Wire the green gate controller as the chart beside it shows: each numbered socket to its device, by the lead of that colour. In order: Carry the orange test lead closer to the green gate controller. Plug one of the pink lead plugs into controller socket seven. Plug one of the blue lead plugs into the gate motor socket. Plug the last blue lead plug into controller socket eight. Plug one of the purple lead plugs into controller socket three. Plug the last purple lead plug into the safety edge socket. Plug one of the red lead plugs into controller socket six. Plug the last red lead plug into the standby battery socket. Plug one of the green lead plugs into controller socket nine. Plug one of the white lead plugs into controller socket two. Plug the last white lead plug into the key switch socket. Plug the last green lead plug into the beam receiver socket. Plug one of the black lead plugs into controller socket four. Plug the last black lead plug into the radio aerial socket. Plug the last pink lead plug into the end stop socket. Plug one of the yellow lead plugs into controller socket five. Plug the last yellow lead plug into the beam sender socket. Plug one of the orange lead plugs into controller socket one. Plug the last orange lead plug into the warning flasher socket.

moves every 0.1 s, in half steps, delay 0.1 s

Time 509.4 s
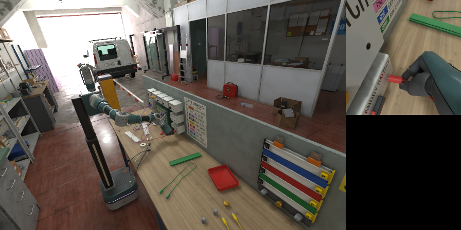C526 R482708583539582541548520415000t510545624i516553626m506545563r490543556l478542551e390636537

hold
hold
R505492515t506515495i503481493r500500501l500500501
R500492514t506502498i501494497m500499504r500499502l500500503
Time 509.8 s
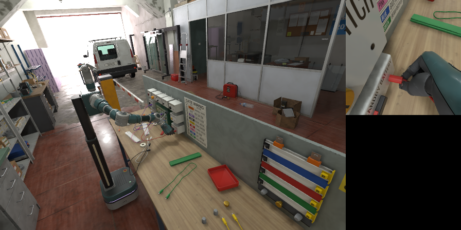C526 R482708583539582541548519415000t510545624i516553626m506545563r490543556l478542551e390637537

R500492514t505487500i499509499m500499509r500499505l501498507
R502488514t503481500i498514499m500500508r500498505l501498504
R499480506t504482500i498515499m500500503l500499503
R491466497t501490500i499511499m500500502r500500502l500500502
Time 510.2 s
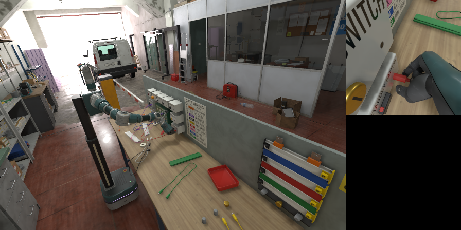C526 R483707586539582542550520416007t515532624i516563625m506544571r490541561l479540556e390636537

R479456487t500497500i499503500m500500502r500500502
R468452481r500500502
R460452479i500497501m500500502r500500502l500500501
R458458479r500500502
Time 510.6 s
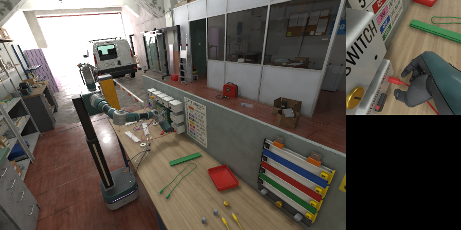C526 R478698582539582542550520415016t515526624i515569625m506544573r490541563l478540558e387632533

R462468482
R473476487r500499501l501500501
R484486493r500499501
Rl501499501
